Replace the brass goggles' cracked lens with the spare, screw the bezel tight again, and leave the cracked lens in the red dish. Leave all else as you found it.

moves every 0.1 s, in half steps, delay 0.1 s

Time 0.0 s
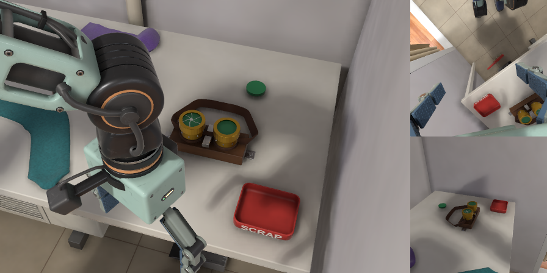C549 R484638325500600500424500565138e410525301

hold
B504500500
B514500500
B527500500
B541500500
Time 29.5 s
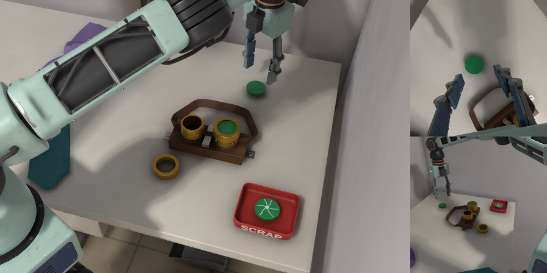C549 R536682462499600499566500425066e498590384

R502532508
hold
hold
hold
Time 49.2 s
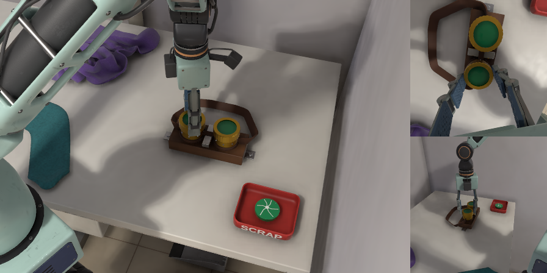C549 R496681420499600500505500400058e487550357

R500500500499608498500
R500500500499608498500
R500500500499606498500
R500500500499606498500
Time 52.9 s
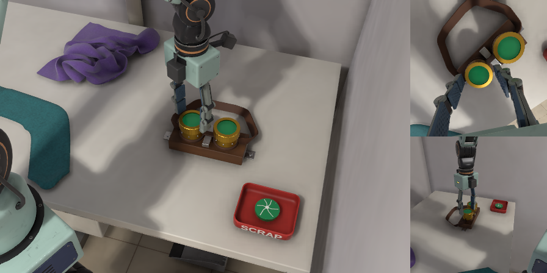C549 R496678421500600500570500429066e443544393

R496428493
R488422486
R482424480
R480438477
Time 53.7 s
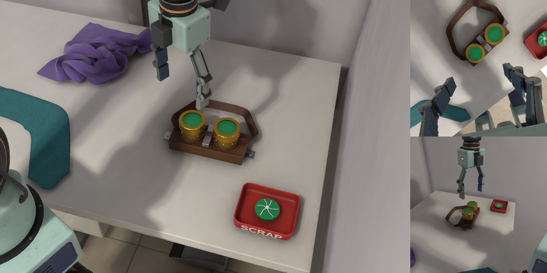C549 R491654415500600500570500429100e433531375

R500500500
hold
hold
hold
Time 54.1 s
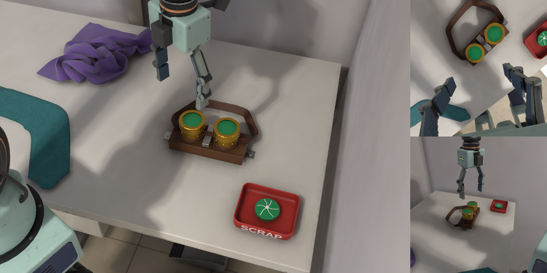C549 R491654415500600500570500429100e433531375

hold
hold
hold
hold
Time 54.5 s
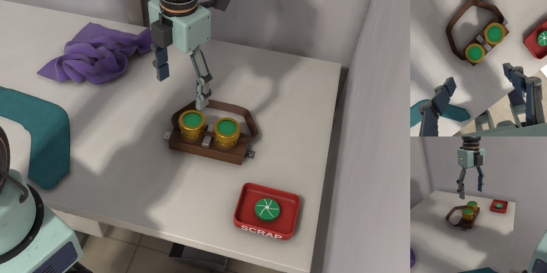C549 R491654415500600500570500429100e433531375

done
